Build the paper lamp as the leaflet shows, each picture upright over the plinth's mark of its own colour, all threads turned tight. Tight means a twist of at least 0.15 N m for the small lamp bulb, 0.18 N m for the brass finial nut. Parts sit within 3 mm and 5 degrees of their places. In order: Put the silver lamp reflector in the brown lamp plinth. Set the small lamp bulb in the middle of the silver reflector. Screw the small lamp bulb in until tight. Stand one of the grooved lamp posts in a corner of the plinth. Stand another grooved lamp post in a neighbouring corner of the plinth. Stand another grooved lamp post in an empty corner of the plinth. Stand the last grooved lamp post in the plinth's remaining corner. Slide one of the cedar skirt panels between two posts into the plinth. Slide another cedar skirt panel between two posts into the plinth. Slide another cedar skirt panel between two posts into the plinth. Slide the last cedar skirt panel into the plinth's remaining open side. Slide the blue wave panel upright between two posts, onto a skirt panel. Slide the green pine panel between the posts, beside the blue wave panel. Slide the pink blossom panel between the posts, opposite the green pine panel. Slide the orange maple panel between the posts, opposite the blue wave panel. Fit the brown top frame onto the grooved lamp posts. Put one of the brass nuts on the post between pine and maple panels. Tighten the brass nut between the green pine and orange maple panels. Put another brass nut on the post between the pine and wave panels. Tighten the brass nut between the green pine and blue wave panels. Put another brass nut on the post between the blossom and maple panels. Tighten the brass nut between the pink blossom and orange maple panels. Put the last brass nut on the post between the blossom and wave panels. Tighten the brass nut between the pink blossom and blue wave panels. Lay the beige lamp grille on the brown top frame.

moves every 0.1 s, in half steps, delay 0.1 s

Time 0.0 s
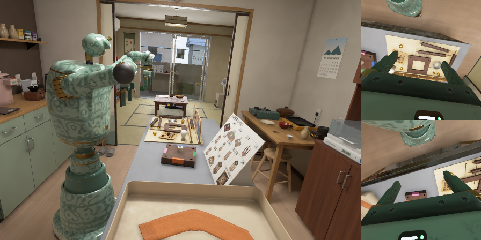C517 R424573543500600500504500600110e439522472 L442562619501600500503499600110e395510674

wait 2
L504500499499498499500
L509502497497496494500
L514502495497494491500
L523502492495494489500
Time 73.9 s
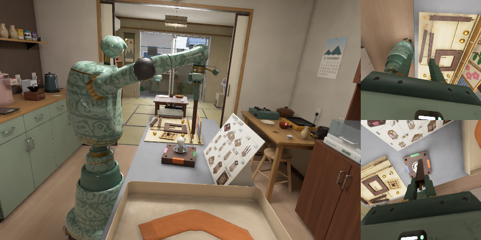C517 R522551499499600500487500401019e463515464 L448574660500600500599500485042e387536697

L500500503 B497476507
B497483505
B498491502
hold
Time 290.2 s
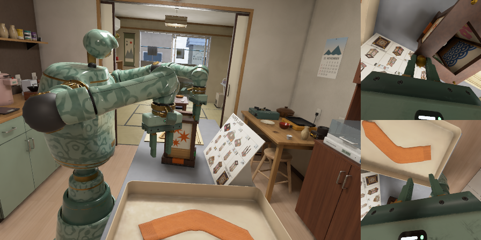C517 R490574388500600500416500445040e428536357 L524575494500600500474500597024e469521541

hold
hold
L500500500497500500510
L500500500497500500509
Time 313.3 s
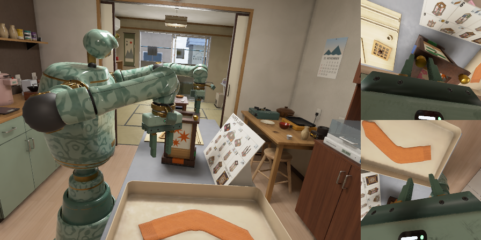C517 R490574388500600500416500445040e427536357 L527575528501600502524501403033e467523569

L499500501500380500500
L500500500500380500500
L499498499500378500500
L500500500500380500500
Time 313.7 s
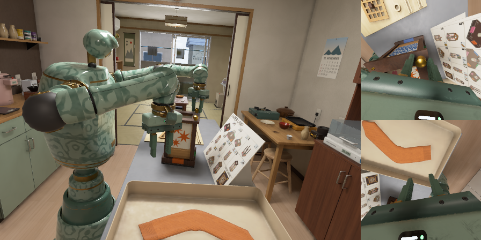C517 R490574388500600500416500445040e427535357 L527575528500600502590500455033e468525569

L500500500500380500500
L500500500500380500500
L500498500500378500500
L499498501500384500484
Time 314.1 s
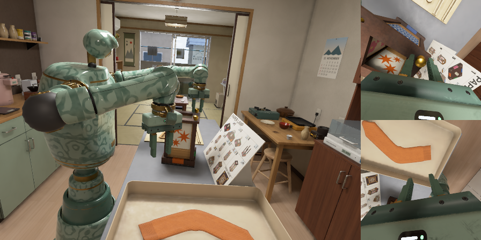C517 R490574388500600500416500445040e427535357 L528575528500600502591499540033e468527569

L500498500499420499500
L499500501500464500500
L497500500500492500500
L499500499500502500500
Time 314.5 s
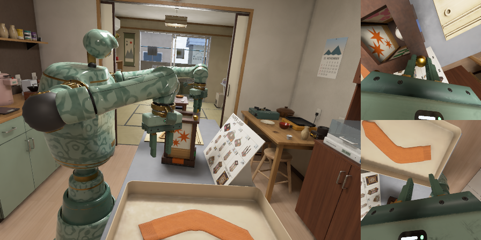C517 R490574388500600500416500445040e427535357 L528575528500600501563499578024e469529569

L500500500500538500500
L500500500500582500490
L497500500500606500500
L497500500500612500500
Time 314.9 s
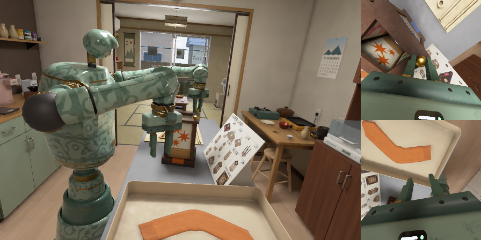C517 R490574388500600500416500445040e427535357 L528575528500600501592499540024e468527569

L499500501500616500500
L499500501500614500500
L499500501500612500500
L499500501500614500500
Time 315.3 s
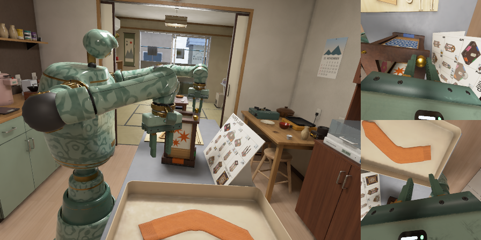C517 R490574388500600500416500445040e427535357 L527575528500600501595500470024e468525569

L499500501500616500500
L499500501500614500500
L500500500500614500500
L500500500501614499500
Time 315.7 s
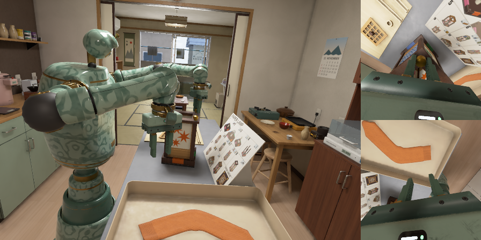C517 R490574388500600500416500445040e427535357 L527575528500600501533501405024e468523569

L499500501501614499500
L499500501500614500500
L501502501500616500500
L500502500500614500500
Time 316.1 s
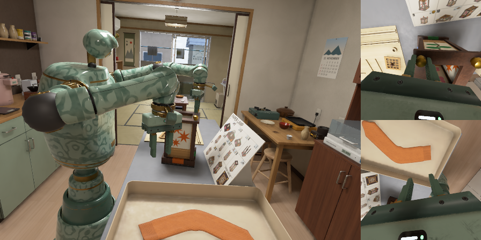C517 R490574388500600500416500445040e427535357 L527575529500600502462502407024e467522569

L500502500500614500500
L500502500500614500500
L500502500500614500500
L500502500500616500500
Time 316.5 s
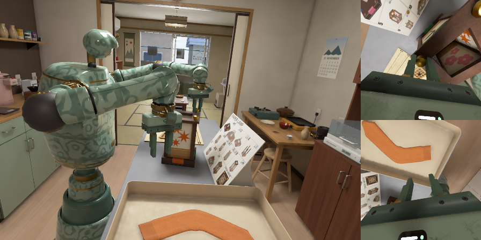C517 R490574388500600500416500445040e427535357 L527575529501600502406501465024e467521568

L500502500500614500500
L500502500500614500500
L500502500500614500500
L500502500500614500500
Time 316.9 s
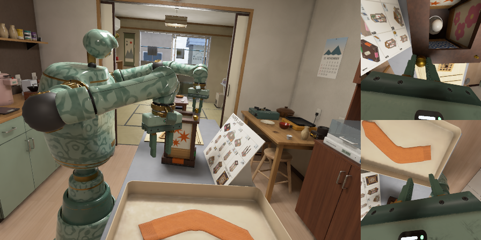C517 R490574388500600500416500445040e427535357 L528575529501600502411500545024e467520568

L500502500500614500500
L500502500500610500500
L500502500500576500500
L500502500499534499500
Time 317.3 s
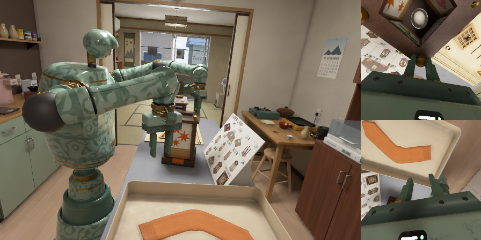C517 R490574388500600500416500445040e427535357 L528575529501600501469499595024e466519568

hold
hold
L500502500499498501510
L500502500499498501509
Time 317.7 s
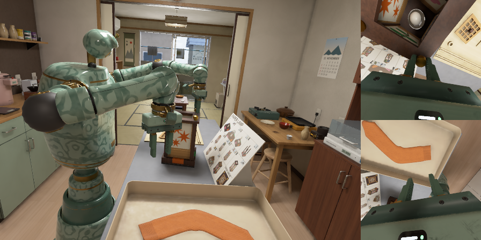C517 R490574388500600500416500445040e427535357 L528575529501600501476499597024e466519568

hold
hold
L499498499499496499500
L500498500500462500500
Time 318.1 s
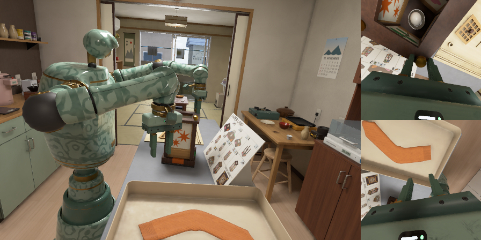C517 R490574388500600500416500445040e427535357 L528575529500600501476499597033e467519568

L500496500500414500500
L500498500500388500500
L499498501500380500500
L499498501500378500500
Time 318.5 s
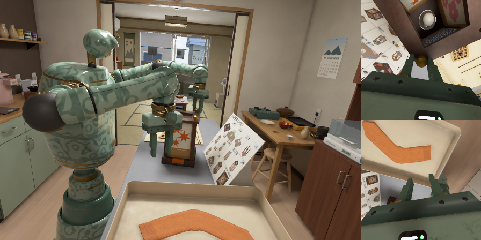C517 R490574388500600500416500445040e427535357 L528575528501600501424500566033e467519568

L497498500500380500500
L497500500500378500500e501512507
L499500501500378500500
L500500500499378499500
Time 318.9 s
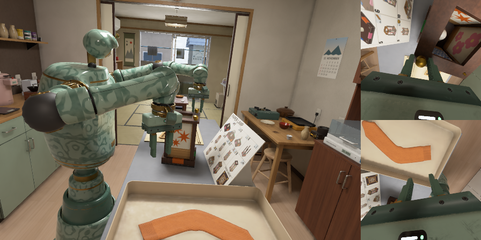C517 R490574388500600500416500445040e427535357 L528575529501600501401501484033e467520568

L499498499499378499500
L497498500500380500500
L497500500500380500500
L500500500500378500500
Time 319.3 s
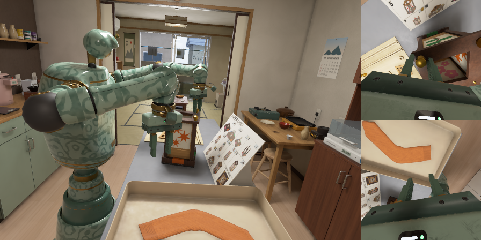C517 R490574388500600500416500445040e427536357 L528575529501600501449502414033e467522569

L499500501500380500500
L497498500500378500500
L499498499500380500500
L499498499500380500500
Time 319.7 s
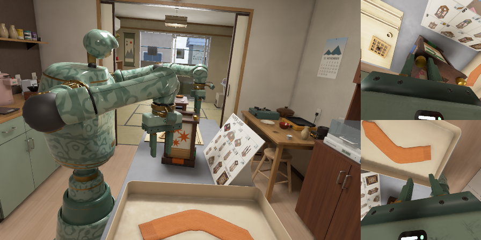C517 R490574388500600500416500445040e427536357 L527575528501600502533501405033e467523569

L500500500500378500500
L500500500500380500500
L500500500500380500500
L499498499500378500500
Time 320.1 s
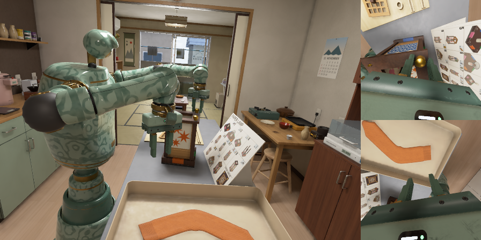C517 R490574388500600500416500445040e427536357 L528575528500600502593500464033e468525569

L500498500500380500500e503516500
L499500501500378500500
L499500501500382500484
L499500501500418500500
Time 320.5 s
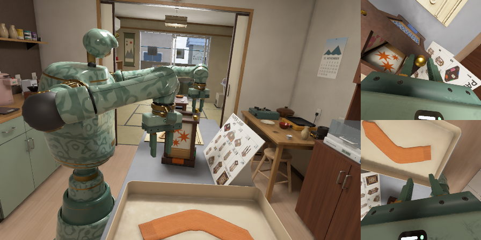C517 R490574388500600500416500445040e427535357 L528575528500600502587499549033e469527569

L500498500500466500500
hold
L500498500499504499500
L497498500499538499490
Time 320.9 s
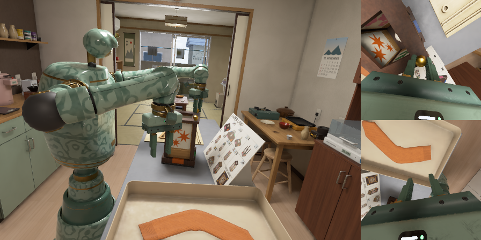C517 R490574388500600500416500445040e427535357 L528575528500600502572499569024e469528569

L497498500500580500500
L499498501500604500500
L499500501500610500500
L499500501500610500500
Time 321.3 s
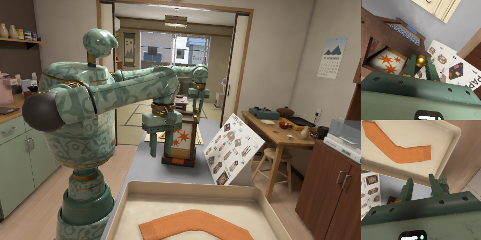C517 R490574388500600500416500445040e427535357 L528575528500600501598500519024e468527569

L499500501501610499500
L500500500501612499500
L500500500501612499500
L500500500500612500500
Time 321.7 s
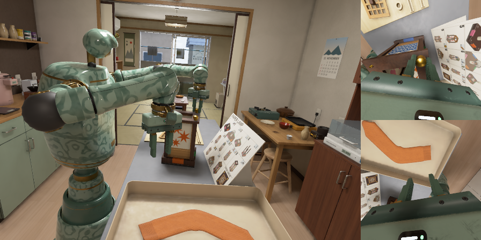C517 R490574388500600500416500445040e427535357 L527575528500600502582501443024e468525569

L499500501500612500500
L499500501500612500500
L500500500500614500500
L500500500500612500500
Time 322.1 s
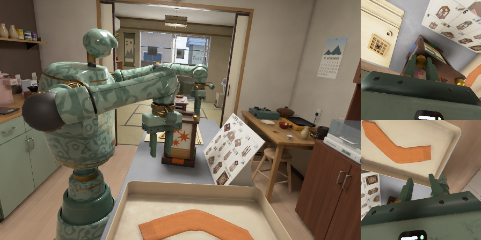C517 R490574388500600500416500445040e427535357 L527575529500600502515502401024e467523569

L500500500501612499500
L500500500499612499500
L501500501500612500500
L501500501500614500500
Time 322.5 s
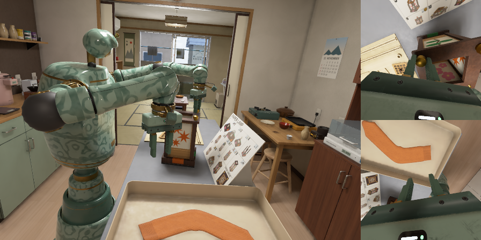C517 R490574388500600500416500445040e427535357 L527575529501600501439502420024e467521569

L500500500500612500500
L500500500500612497500
L500500500499610499500
L500500500500610500500
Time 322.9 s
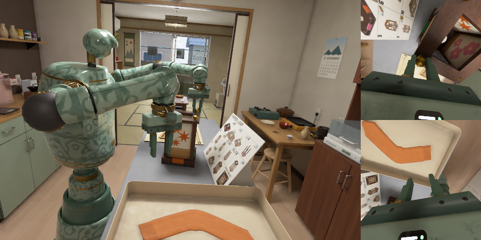C517 R490574388500600500416500445040e427535357 L527575529501600501401501489024e467520568

L501500499501612499500
L500500500501614499500
L500500500499612499500
L500500500499612499500
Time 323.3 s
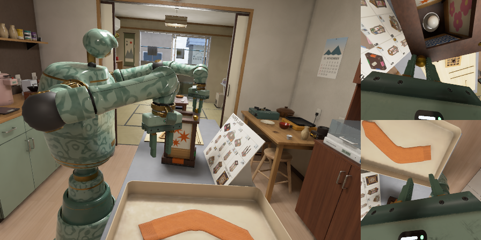C517 R490574388500600500416500445040e427535357 L528575528500600501424500565024e467519568

L500500500500608500500
L500500500500576500500
L500500500499532499500
hold
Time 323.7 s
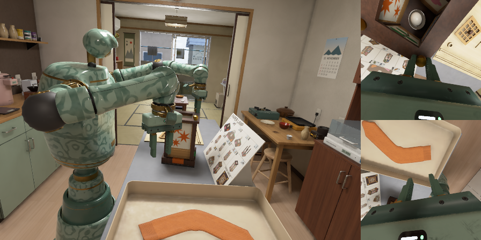C517 R490574388500600500416500445040e427535357 L528575528500600501477499597024e467519567

hold
L500500500500500500510
L500500500500500500509
hold
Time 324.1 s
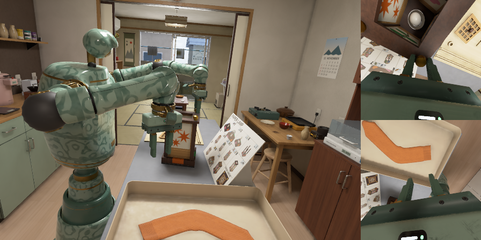C517 R490574388500600500416500445040e427535357 L528575528500600501478499597034e467519567

hold
L499498501499482499500
L499498501499438499500
L500498503500398500500
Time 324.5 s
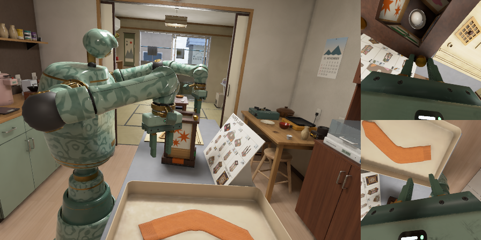C517 R490574388500600500416500445040e427535357 L528575528501600501468499595033e467519567

L499498501500382500500
L500498500500378500500
L497498500500378500500
L497500500500378500500
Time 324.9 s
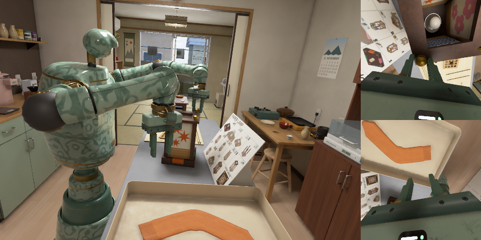C517 R490574388500600500416500445040e427535357 L528575529501600501408500539033e467519568

L499500501500378500500e503514506
L499500501500378500500
L499498501500380500500
L499498499500380500500
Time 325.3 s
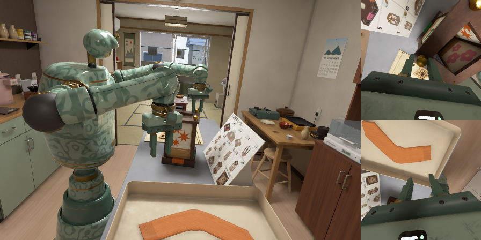C517 R490574388500600500416500445040e427536357 L528575529500600501411501455033e467521569

L497500500500378500500
L497500500500380500500
L500498500500378500500
L499498499500378500500
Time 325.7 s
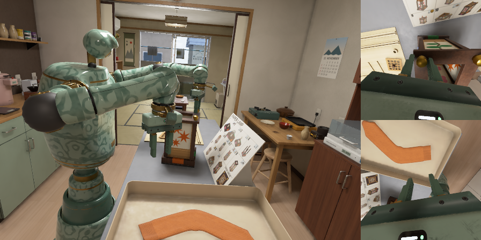C517 R490574388500600500416500445040e427535357 L527575529500600501478501403033e467522569

L499498499501380499500
L499500499500380500500
L500500500500378500500
L499500501500380500500
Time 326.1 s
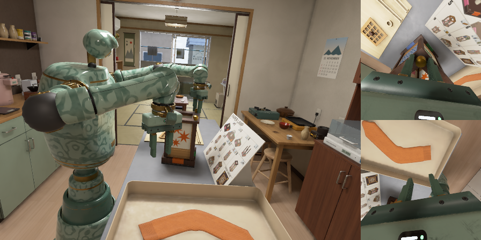C517 R490574388500600500416500445040e427535357 L527575528500600501560501420033e468524569

L500498500500380500500
L500498500500380500500
L500498500500380500500
L499500501500378500500
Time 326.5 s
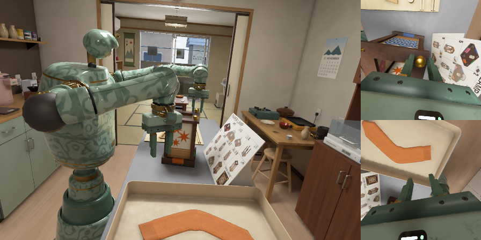C517 R490574388500600500416500445040e427535357 L528575528500600501600500496033e468525569

L499500501500380500500
L500500500500400500484
L500498500500442500500
hold
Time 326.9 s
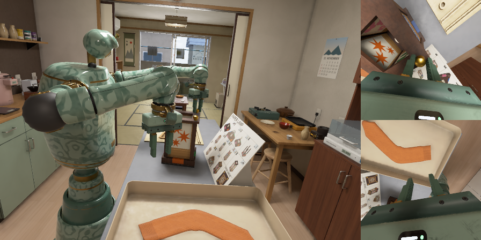C517 R490574388500600500416500445040e427535357 L528575528500600501575499566025e469527569

hold
L497498500499518499500
L497500500500562500500
L499500501500602500490
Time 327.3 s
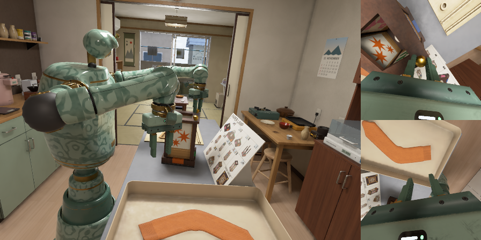C517 R490574388500600500416500445040e427535357 L528575528501600501579499561024e468527570

L499500501500618500500
L499500501500622500500
L499500501500622500500
L499500501501622499500
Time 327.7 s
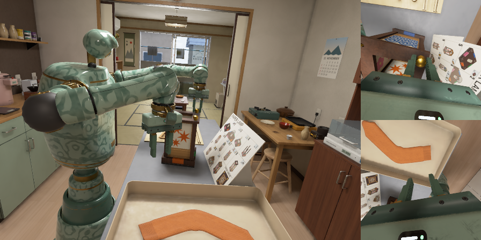C517 R490574388500600500416500445040e427535357 L528575528500600501598500481024e468525569

L497500500501620499500
L499500501501618499500
L500500500500620500500
L500500500500622500500
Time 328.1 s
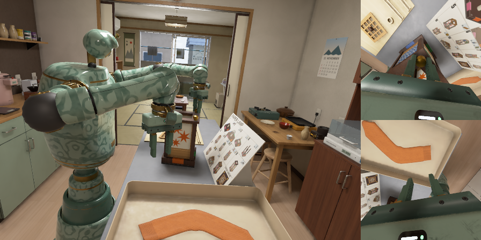C517 R490574388500600500416500445040e427535357 L527575529500600501549501413024e468523569

L499500501500622500500
L499500501500620500500
L499500501500620500500
L501500501500620500500
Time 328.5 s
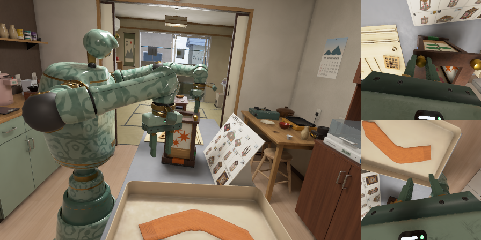C517 R490574388500600500416500445040e427535357 L527575529500600502465502406024e467522569

L501500501500622500500
L501500501499622499500
L500500500499620499500
L501500501501620499500
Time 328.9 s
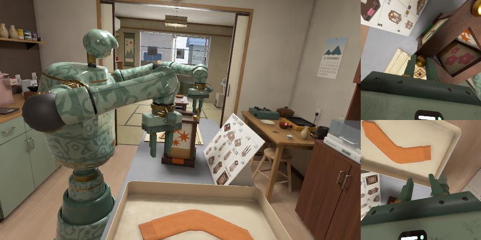C517 R490574388500600500416500445040e427535357 L528575529500600501406501467024e467520568

L500500500501622499500
L501500501499622499500
L501500501499620499500
L500500500499620499500
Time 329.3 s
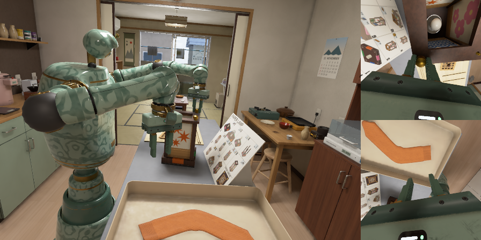C517 R490574388500600500416500445040e427535357 L528575529500600501414500551024e467519568

L501500499500620497500
L501500499499602499500
L500500500500558500500
hold
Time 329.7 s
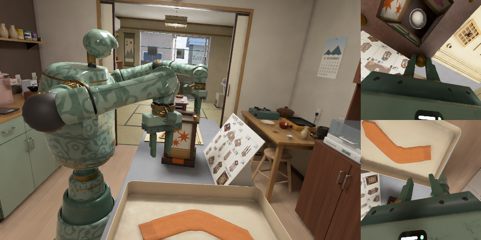C517 R490574388500600500416500445040e427535357 L528575529500600501474499597024e466519567

hold
L500500500499500499510
L500500500499500499509
L500500500500498500500
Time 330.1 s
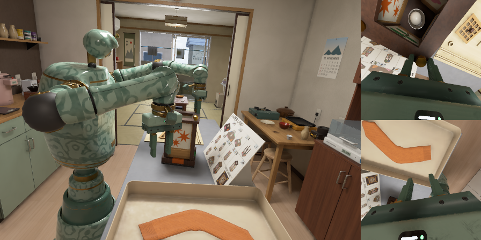C517 R490574388500600500416500445040e427535357 L528575528501600501477499597034e466519568

L499498501500462500500
L497498500500414500500
L499498501500386500500
L499500501500380500500
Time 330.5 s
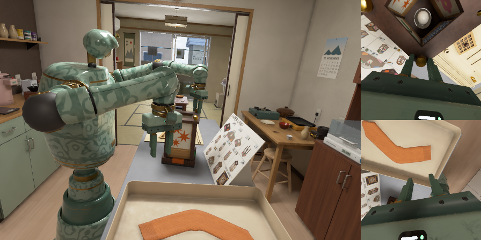C517 R490574388500600500416500445040e427535357 L528575529501600501441500581033e466519568

L499500501500380500500
L497500500500378500500
L497498500499380499500e501508507
L497498500499380499500
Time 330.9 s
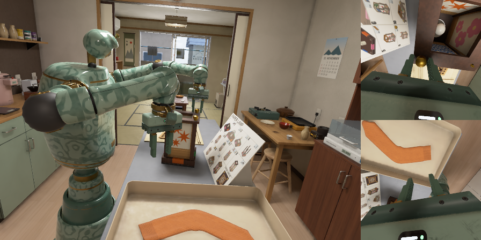C517 R490574388500600500416500445040e427535357 L528575529501600502400501506033e467519568

L499500501500380500500
L499500501500378500500
L499500499500380500500
L497498500500380500500
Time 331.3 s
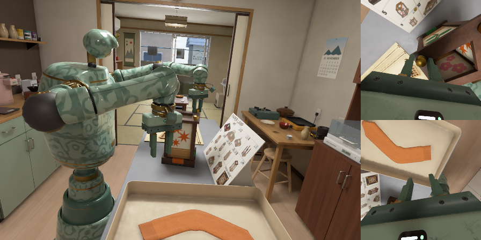C517 R490574388500600500416500445040e427535357 L528575529501600502430502428033e467521569

L497498500500378500500
L497498500500380500500
L500500500500380500500
L500500500500378500500
